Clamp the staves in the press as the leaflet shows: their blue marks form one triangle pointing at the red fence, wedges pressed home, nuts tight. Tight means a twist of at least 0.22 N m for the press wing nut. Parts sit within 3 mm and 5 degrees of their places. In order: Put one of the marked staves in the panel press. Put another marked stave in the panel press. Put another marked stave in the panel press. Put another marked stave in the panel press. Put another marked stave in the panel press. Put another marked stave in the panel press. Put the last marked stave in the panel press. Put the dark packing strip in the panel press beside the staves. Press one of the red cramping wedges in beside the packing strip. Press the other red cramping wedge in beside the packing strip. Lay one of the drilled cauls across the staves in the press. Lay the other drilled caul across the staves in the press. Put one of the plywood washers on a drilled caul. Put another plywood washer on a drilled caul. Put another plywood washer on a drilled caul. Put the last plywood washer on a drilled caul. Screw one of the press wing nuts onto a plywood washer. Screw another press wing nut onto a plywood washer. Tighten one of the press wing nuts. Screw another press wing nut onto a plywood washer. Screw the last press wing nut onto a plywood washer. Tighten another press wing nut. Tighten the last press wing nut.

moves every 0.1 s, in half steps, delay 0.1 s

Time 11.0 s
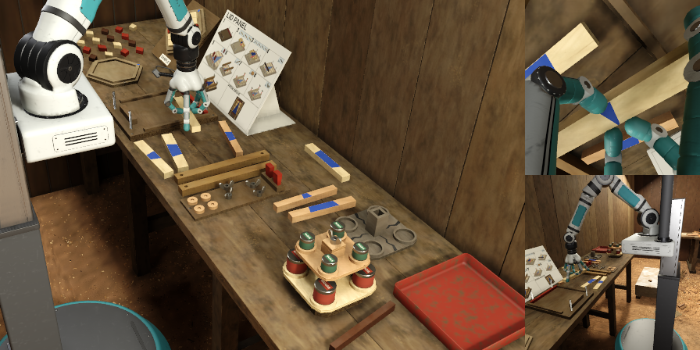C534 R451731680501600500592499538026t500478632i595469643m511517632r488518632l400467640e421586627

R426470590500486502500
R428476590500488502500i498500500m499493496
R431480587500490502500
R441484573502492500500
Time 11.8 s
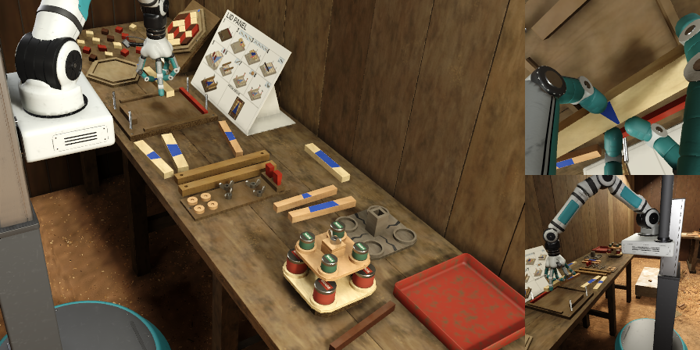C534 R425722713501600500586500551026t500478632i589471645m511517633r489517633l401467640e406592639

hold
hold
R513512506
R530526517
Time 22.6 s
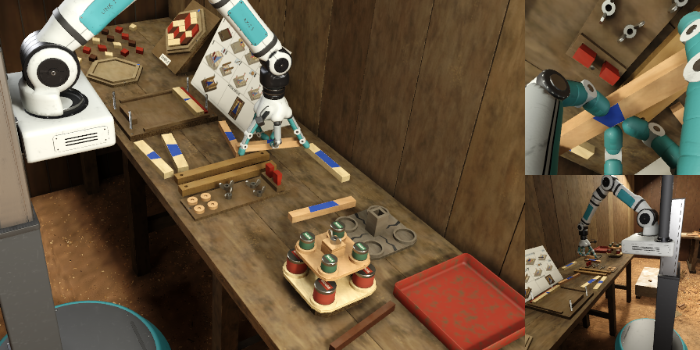C534 R514723625501600500477501597020t500482632i591471644m510515633r490515633l405469643e450588596

R411494579500538502500
R411496579502538502500
R413496578502538500500
R413496578500538500500
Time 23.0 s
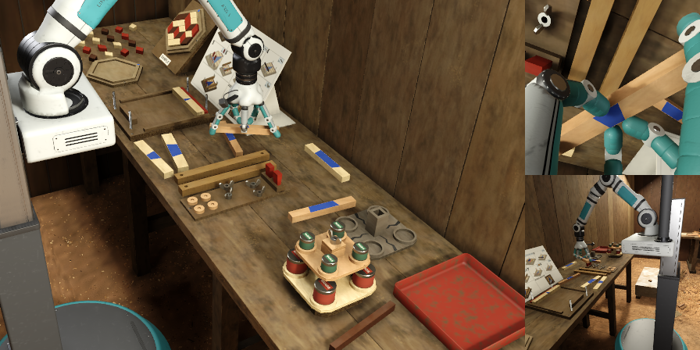C534 R495722643500600500505500600020t500482632i590471645m510515633r490515633l405469643e441583604

R413496578500540502500i499500500m499493495r501492495
R413496578502540502500
R413496576502540502500
R413496578502540502500
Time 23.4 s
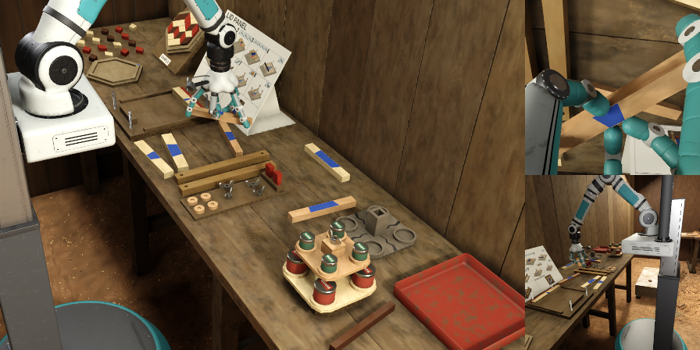C534 R477722660500600500534500594020t500482632i589471645m510515632r490515633l405469643e432581613

R413496578500538500500
R413496578500538500500
R413496578502538502500
R413496578502536502500
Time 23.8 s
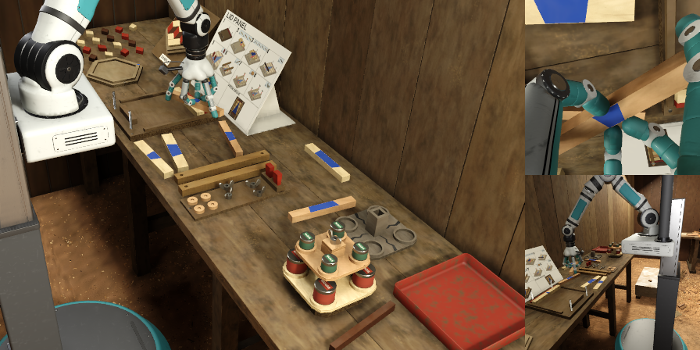C534 R458722678501600499559500580020t500482632i589471645m510515632r490515633l405469643e422581621

R412496580502534502500m500493496r500492496
R410496581500532500500
R411496579500528500500
R413496576502524502500
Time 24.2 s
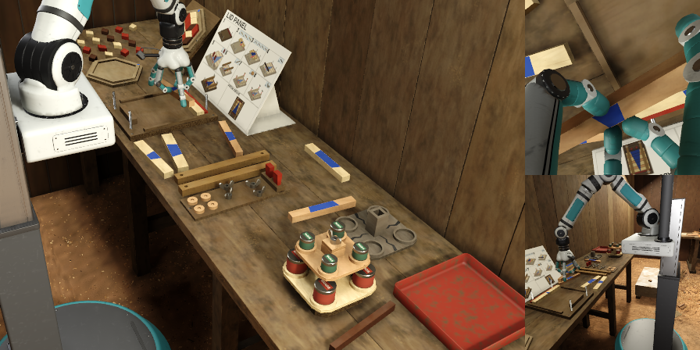C534 R436721698501600499579500562020t500482632i589471645m510515632r490515633l405469643e411585631

R420496571502522502500
R438496557502516500500
R457498539502510500500
R477496517
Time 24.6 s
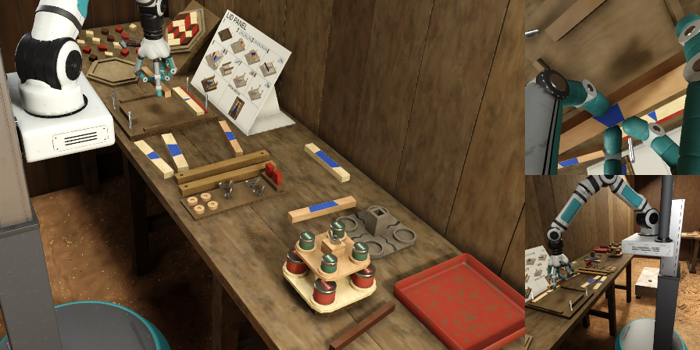C534 R423721710501600500585499552020t500482632i589471645m510515632r490515633l405469643e405589636

hold
R500496498500500502500t500507496m501492496
hold
hold
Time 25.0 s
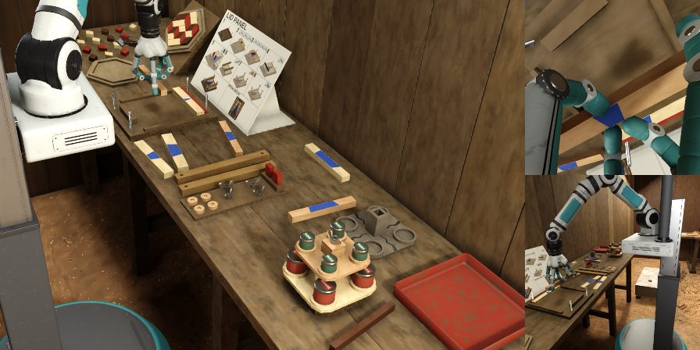C534 R422721711500600500586500551020t500482633i589471645m510515632r490515633l405469643e404590637

hold
R499498496
hold
R501498494
hold
Rm501493497r499492496
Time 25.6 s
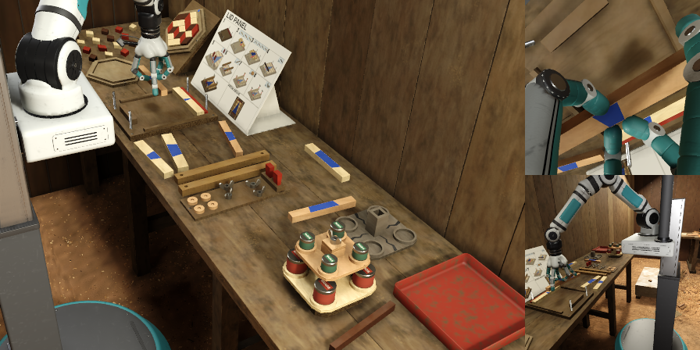C534 R422721711500600500586500551020t500481633i589471645m510514632r490514633l405469643e404590637

hold
hold
R513510506
R527526515502500498500
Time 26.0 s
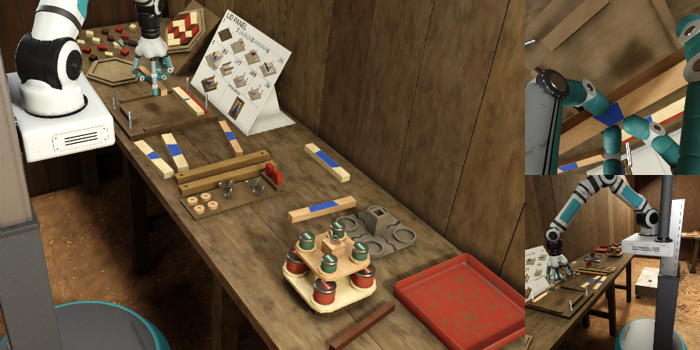C534 R422721711500600500586500551020t500481633i589471645m511514633r490514633l405469643e404590637

R543540524501500496500
R552548528503500495500
R559552531
R557552532502500498500
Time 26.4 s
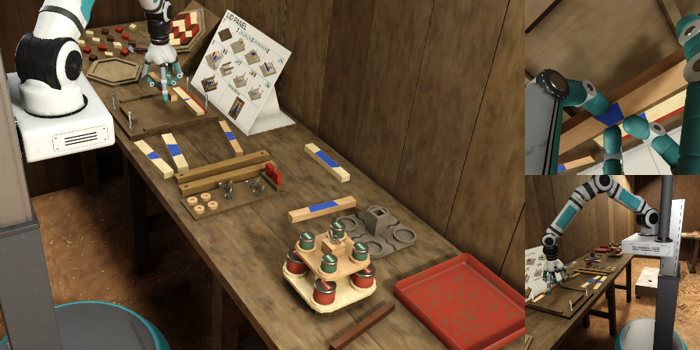C534 R432731717502600501586498551020t500481633i589471645m511514633r490514633l405469643e410602644

R550550527
R539546523
R525534511
R511524504
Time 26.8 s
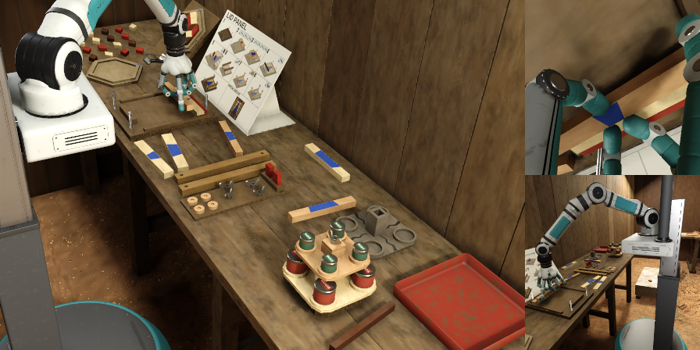C534 R442741723503600501586497551020t500481633i589471645m511514633r490514633l405469643e415612648

R504516501
R502514500
R502508498
hold
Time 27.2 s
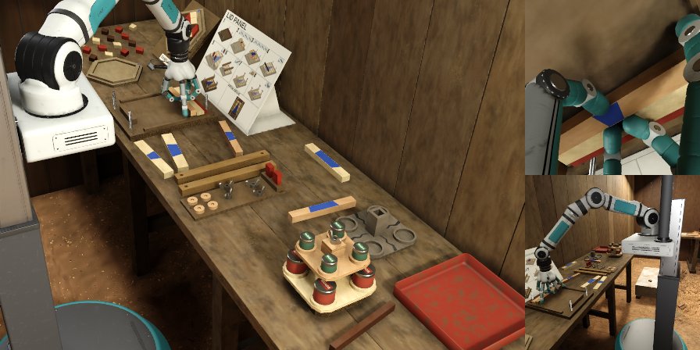C534 R443746724503600501586497551020t500481633i589471645m511514633r490514633l405469643e416617650

hold
hold
Rt500504497m501497498r499496498l497499498
Rt500500499m500499500r500499500l499500500
Rt500499500m500501500r500501500
